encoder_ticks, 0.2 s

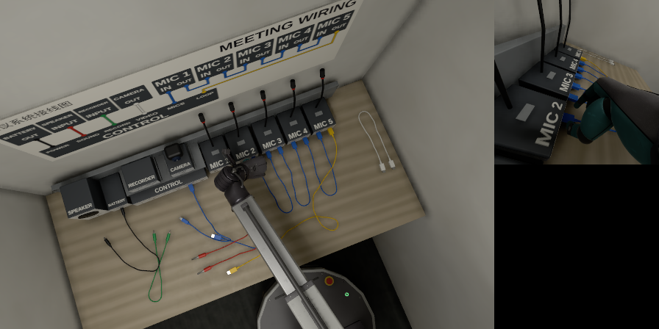R joints -8 77 286 -42 -79 125, 840 -29 62, 31 -8 -95, -22 -98 1, 12, tips 13 26 121, 15 71 123, 7 35 82, -8 30 76, -17 31 67. Torso joints 699. Base. Camera 611 104 1404, 17 -7 -98, -42 -91 0
1962,2924,286,1568,1154,3475,12,13,26,121,15,71,123,7,35,82,-8,30,76,-17,31,67,699,0,0,2048

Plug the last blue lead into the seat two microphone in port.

1961,2923,285,1567,1153,3476,12,15,25,121,15,70,123,6,36,85,-8,31,78,-17,32,69,699,0,0,2048
